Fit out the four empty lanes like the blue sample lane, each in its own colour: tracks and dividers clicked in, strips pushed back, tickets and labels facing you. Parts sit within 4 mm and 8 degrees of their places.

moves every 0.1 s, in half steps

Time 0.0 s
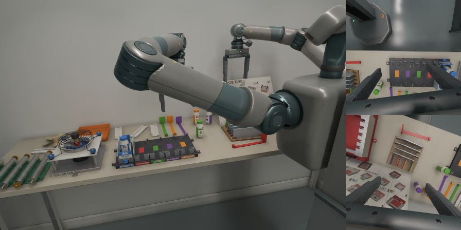C522 R586571553500600500406500466128e670519542 L500578461500600500406500466128e477517379

R503498499 L503498499
R503494499 L503494499
R503484499e496488501 L503482499e501484504
R504466499e497470501 L503466499e499466504
R505450498e497454501 L503450497e499450504
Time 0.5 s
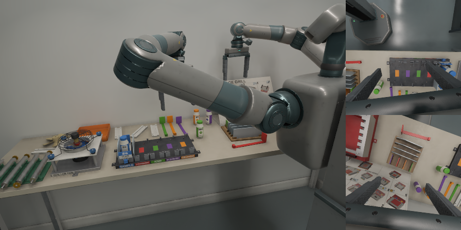C522 R586569553500600500406500466128e669517542 L500575461500600500406500466128e477515380

R505438498e496446499 L503438497e501442503
R503438497e494446498 L503436497e503442503
R503438499e494448498 L503438499e502442505
R503444499e496450501 L503444499e501446504
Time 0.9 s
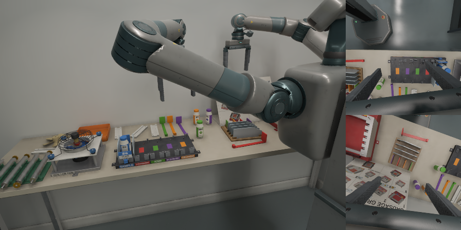C522 R586558553500600500406500466128e669507541 L500564461500600500406500466128e478505379

R503446499e496450501 L504446499e501446504
R503450499e496452501 L504448499e499448504
R503450497e497452501 L504448499e499448504
R503448497e497452501 L503448499e499448504
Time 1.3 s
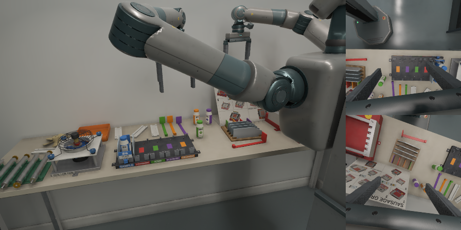C522 R586549553500600500406500466128e669498541 L500555461500600500406500466128e478496379

R503448497e497452501 L503448497e499448504
R504456499e497456503 L503456497e497452503
R504472499e499468504 L503470497e497464503
L503486499e496482505
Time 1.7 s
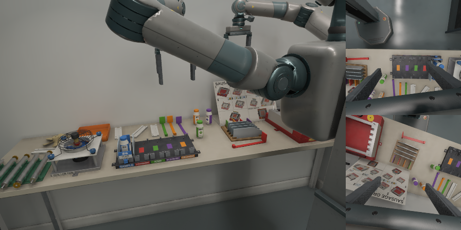C522 R586541553500600500406500466128e670489542 L500548461500600500406500466128e477488379

hold
hold
R503496499
hold
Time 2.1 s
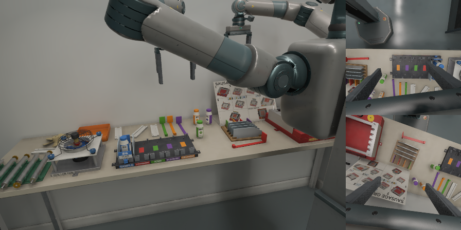C522 R586541553500600500406500466128e670489542 L500548461500600500406500466128e477487379

hold
B500502500
B501507499
B503515497
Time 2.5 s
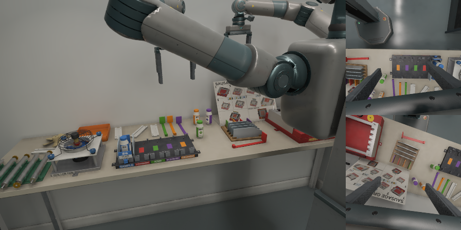C522 R586541553500600500406500466128e669489541 L500547461500600500406500466128e476487379

B504523495
B505530494
B506537493
B507544491
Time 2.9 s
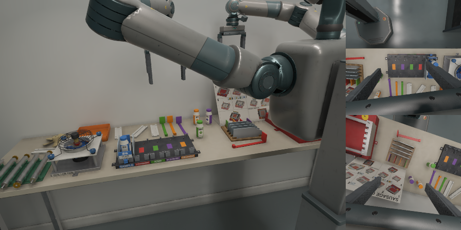C522 R576541552500600500405500468128e658489539 L488547461500600500405500468128e463487380

B508549490
B509553489
B510557489
B511561488
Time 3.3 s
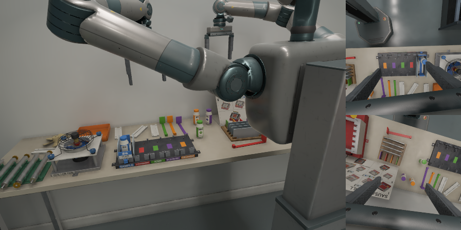C522 R558541549500600500404500471128e640489534 L467547462500600500404500471128e439488381

B511564487
B511565487
B511565487
B511564487
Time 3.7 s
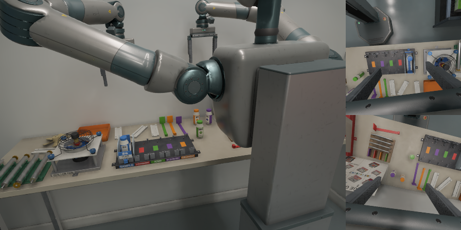C522 R534541547500600500403500475128e617489529 L440548463500600500403500475128e410488384

B510562488
B510560488
B510557489
B509552489
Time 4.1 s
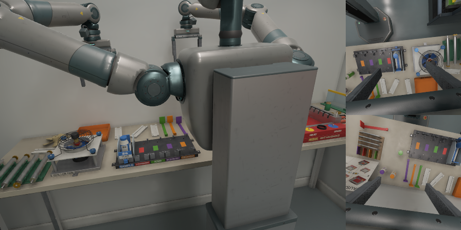C522 R514541546500600500402500478128e595489525 L416547466500600500402500479128e383487388

B508547491
B507541492
B506535493
B504528494
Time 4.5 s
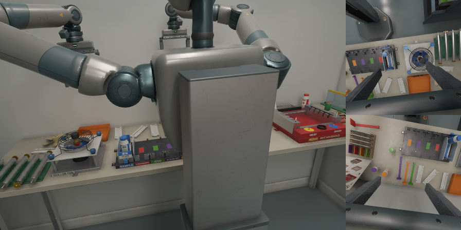C522 R499541546500600500402500481128e580489522 L399548468500600500402500481128e365487391

B503520496
B502512498
hold
hold
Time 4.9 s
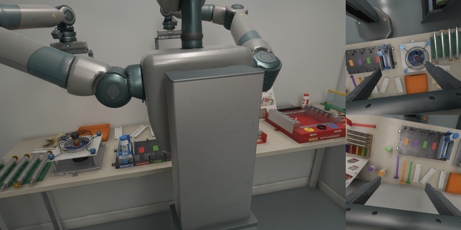C522 R494541546500600500402500482128e575489522 L394548469500600500402500482128e359487392

hold
hold
hold
hold
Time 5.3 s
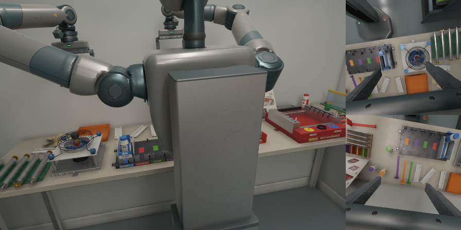C522 R495541546500600500402500482128e575489522 L395547469500600500402500482128e359487392

hold
hold
hold
hold
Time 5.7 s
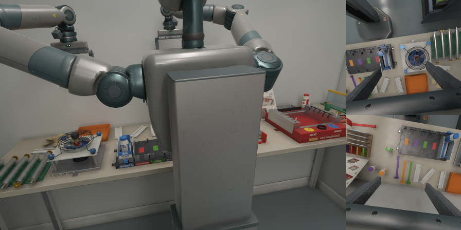C522 R494541546500600500402500482128e575489522 L394547469500600500402500482128e359487392

hold
hold
R519500500 L485500495500492500460
R540506506 L465504490500482500460
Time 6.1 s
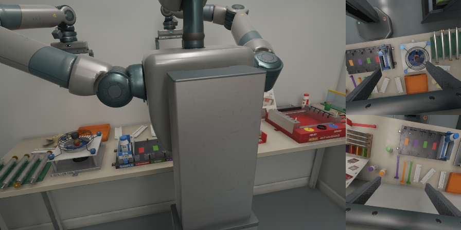C522 R495541546500600500402500482128e575489522 L394548469500600500402500481119e358488392

R578524513 L431522484500466500460
R604544517 L406540478500456500460
R602552517 L408550478499456502460
R583550512 L426548482499464502465
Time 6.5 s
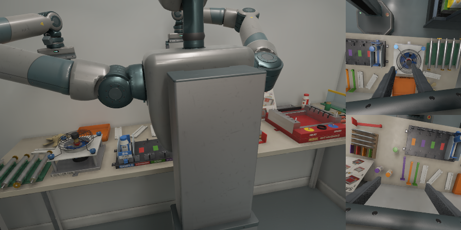C522 R510548549500600500402500482128e590494522 L380553466501600500409501459046e353503387

R562544509e554524498 L440544485499470502500
R557542507 L445542487499474502500e483580494
R557542507 L448544486499476502500e493550485
R562546509 L448548486499474504500e507494468
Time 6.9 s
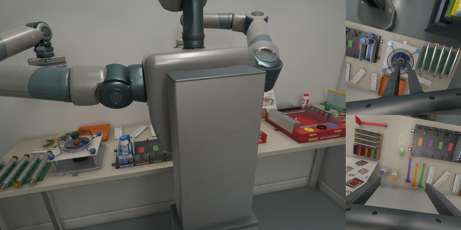C522 R520555551500600500402500482128e600498522 L369561465501600500417501444020e350518385

R569552509 L446554485499472504500e517452457
R574554511 L443558482499472502500e520448462
R582564514 L444572485499474502500
R600580518 L451596487502478501500
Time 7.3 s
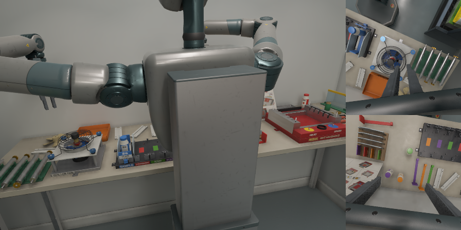C522 R532565553500600500402500482128e611504520 L359572462501600499428500431020e353510378

R615596521 L459614496502480501500
R626606523 L467616510501482503500
R621614519e586566467 L464598530499480502500
R602622517e567566473 L447572555499472502500
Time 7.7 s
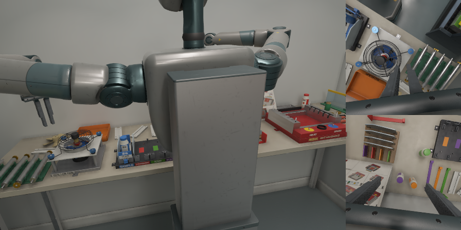C522 R552583557500600500402500482128e627516515 L352592464501600500436500423020e352514379

R573624511e545560482 L424548579501462503500
R540618506 L406534594501456503500
R516598502 L401536601502452501500e488680619
R504570499 L404550600500450500500e502660632
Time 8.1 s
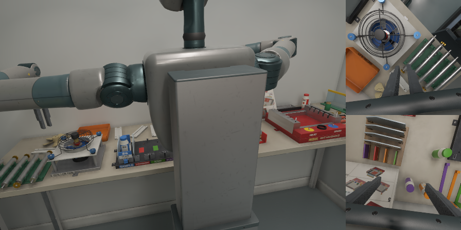C522 R562604559500600499402500482128e633526513 L337600479501600500457500410020e347540395

R503540499 L409568597499452502500e514626634
R503518497 L416582594499456504500e524600631
L420592589501458504500e531582630
R503500497 L425602582501462504500
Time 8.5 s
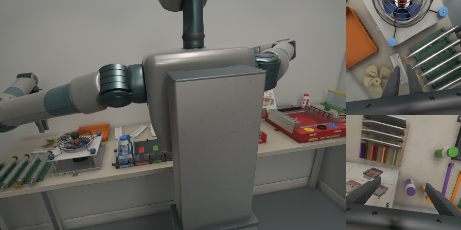C522 R562610559500600500402500482128e633529513 L321614496502600499484500401020e350559417

L436604569501468504500
L454602547501476504500
L473586529501486504500
L487560512
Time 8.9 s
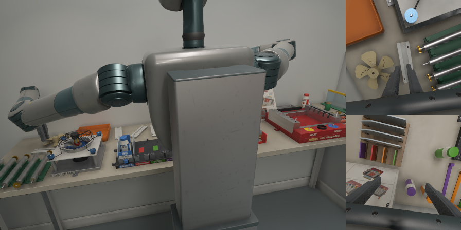C522 R562610559500600500402500482128e633529513 L312633506501600499500499400020e356567434

L497532503
L502512501
hold
hold
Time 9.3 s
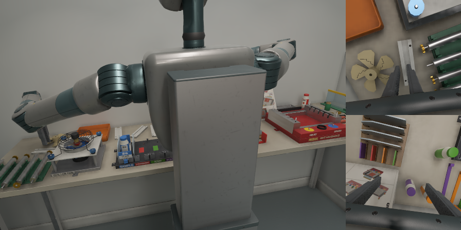C522 R562610559500600500402500482128e633529513 L311637506500600499501499400020e357569435

hold
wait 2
L501496496
R503498497 L504494495
L504492495
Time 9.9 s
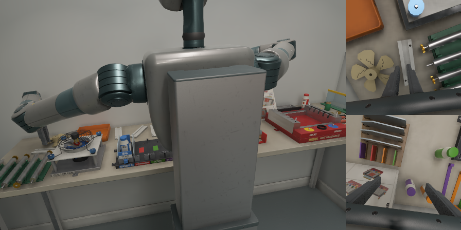C522 R562610559500600500402500482128e633529513 L311637506500600499501499400020e357569435

R503496497
hold
R503498497
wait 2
L503510499
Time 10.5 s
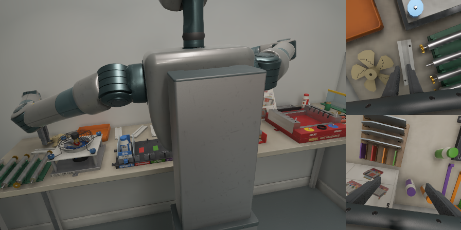C522 R562610559500600500402500482128e633529513 L311637506500600500501500400020e357568434

L503522499502498501500
L504536499
L503542499
L503540499
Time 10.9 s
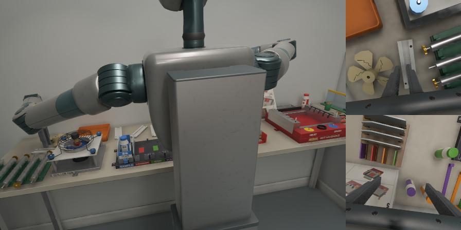C522 R562610559500600500402500482128e633529513 L311642506500600500501500400020e358571435

L501532496
L503518497
hold
hold
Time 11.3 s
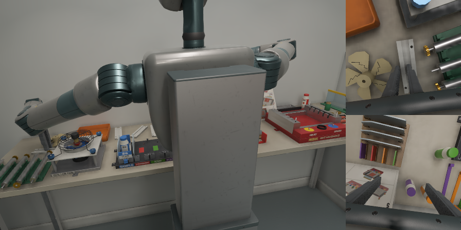C522 R562610559500600500402500482128e633529513 L311647506500600500502500400020e359572435

hold
L503496499500500500480
hold
hold
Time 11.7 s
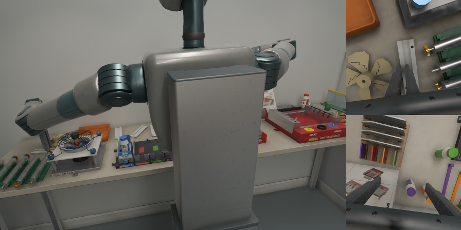C522 R562610559500600500402500482128e633529513 L311647506500600500502500400011e359572435

hold
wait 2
L503480499
L503458499
L503422499
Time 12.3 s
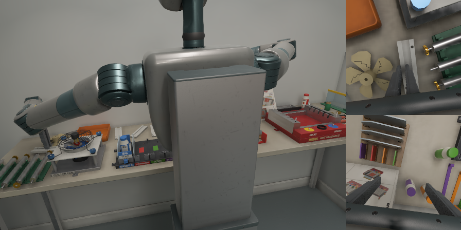C522 R562610559500600500402500482128e633529513 L311643506500600500501500400011e358571435

L503392497
L501372496e485458499
L506364496e487458506
L518364496500504500500
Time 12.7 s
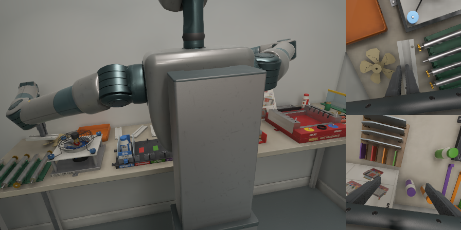C522 R562610559500600500402500482128e633529513 L311625506500600500502500400011e355564433

L538364494500510500500
L574374490500522500500e482456473
L607388485498530499500e478446459
L639424479499540497500e480458448
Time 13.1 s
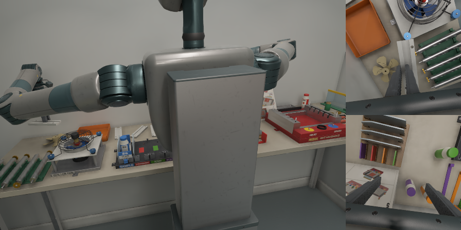C522 R562610559500600500402500482128e633529513 L324601505498600500488500401011e351556427

L657456476499544497500
L665482475499546496500
L667494476499546497500e495492477
L667498476499546497500e498494489
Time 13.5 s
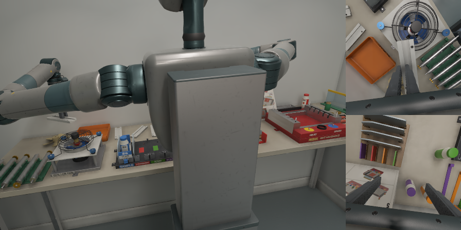C522 R562610559500600500402500482128e633529513 L352597501498600501462500408011e349552419

L669500477499548497500e502502507
L669500479499548496500e506510525
L667500478498548495500e506506536
L667500478499546497500e510506550
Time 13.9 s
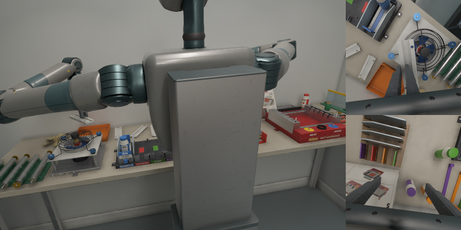C522 R562610559500600500402500482128e633529513 L380597498499600500437500422011e349552420

L667500478499546497500e514500564
L669498479499546497500e517494578
L669498479499548497500e521494590
L667500478499548497500e529488604
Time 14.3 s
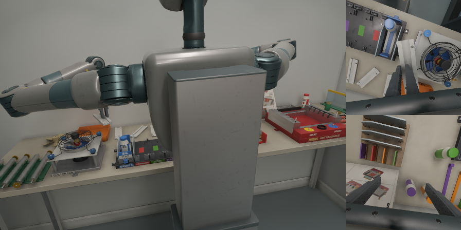C522 R562610559500600500402500482128e633529513 L409597494499600501418499443011e352551432

L667504476499548497500e540486616
L665520477499546497500e552496624
L662542478499546497500
L647574479499542497500
